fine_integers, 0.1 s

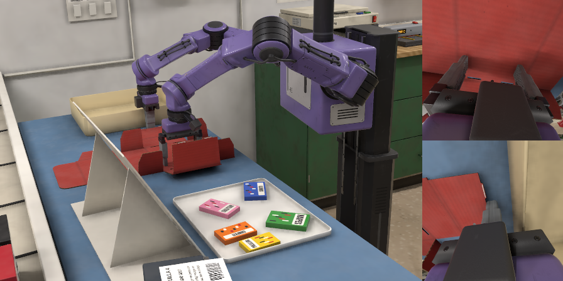R 563 -280 892, 0 0 -100, 15 -99 0, 0. L 516 59 896, 1 -6 -100, -99 -16 0, 94. Base. Camera 749 1532 1481, -20 -92 -34, -97 23 -5
56348,-28013,89202,-31315,-2380,-7,0,51631,5867,89552,23635,-20079,751,9386,0,0,0

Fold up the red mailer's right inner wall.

56443,-27402,89681,-30516,-2319,124,0,51674,5896,88557,23621,-20045,810,9364,1,0,-5
